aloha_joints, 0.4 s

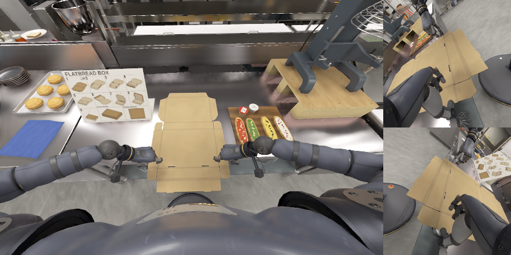R joints 31 68 -75 121 70 -35 -31, 316 -188 32, -2 -1 -100, 23 97 -2, 32, tips 16 14 111, 16 80 110, 6 44 74, -10 40 66, -21 39 60. L joints 35 65 -76 118 76 -38 -39, 331 180 33, -1 1 -100, -15 99 1, 31, tips 16 -15 111, 15 -79 110, 6 -44 74, -10 -40 66, -21 -39 60. Torso joints 867. Base. Head -4 57. Camera 120 -5 675, 54 -4 -84, -7 -100 0
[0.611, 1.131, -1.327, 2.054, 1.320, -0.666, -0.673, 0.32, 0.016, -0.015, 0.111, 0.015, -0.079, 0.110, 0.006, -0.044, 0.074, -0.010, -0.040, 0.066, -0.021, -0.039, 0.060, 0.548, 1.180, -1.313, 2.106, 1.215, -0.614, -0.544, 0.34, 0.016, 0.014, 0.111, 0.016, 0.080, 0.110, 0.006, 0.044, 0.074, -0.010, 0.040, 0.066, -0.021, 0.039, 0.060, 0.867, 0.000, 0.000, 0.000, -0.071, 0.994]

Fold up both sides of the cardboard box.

[0.510, 1.130, -1.236, 1.834, 1.974, -0.660, -1.470, 0.27, 0.015, -0.014, 0.109, 0.016, -0.079, 0.108, 0.006, -0.044, 0.075, -0.010, -0.040, 0.067, -0.021, -0.039, 0.060, 0.448, 1.202, -1.248, 1.902, 1.989, -0.536, -1.450, 0.31, 0.016, 0.015, 0.107, 0.016, 0.078, 0.107, 0.006, 0.043, 0.074, -0.010, 0.041, 0.066, -0.021, 0.039, 0.060, 0.867, 0.000, 0.000, 0.000, -0.070, 0.994]
